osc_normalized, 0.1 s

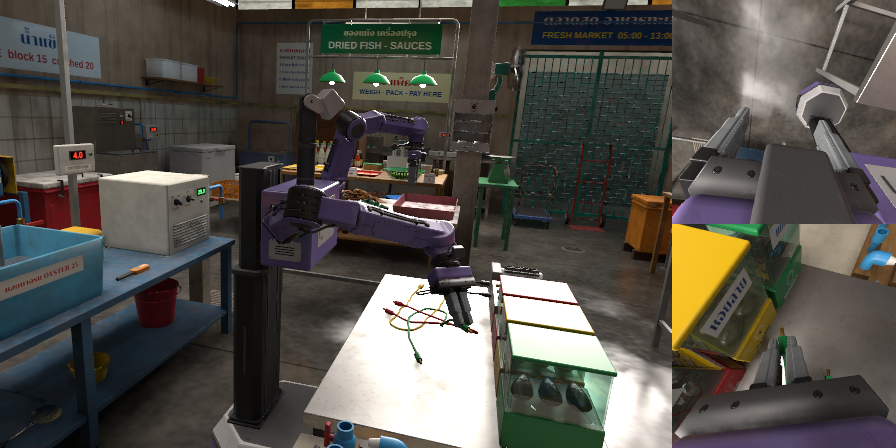R 585 -468 922, 36 -57 -74, -84 -54 0, 12. L 364 460 1112, 0 0 -100, 0 -100 0, 94. Base. Camera 539 -1496 1357, -24 95 -22, 97 25 5

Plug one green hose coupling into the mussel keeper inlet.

[0.007, -0.093, 0.000, -0.005, 0.001, 0.117, 0.99, 0.000, 0.000, 0.000, 0.000, 0.000, 0.000, -1.00, 0.000, 0.000, 0.000]
